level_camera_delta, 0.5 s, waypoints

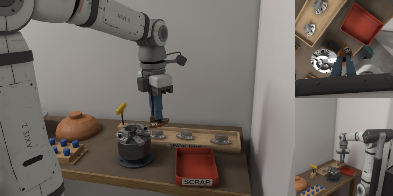R 6 267 631, -1 100 0, 48 0 -87, 10. Camera 438, -2 32 95, 100 8 0

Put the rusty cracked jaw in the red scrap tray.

R592584469500500499490
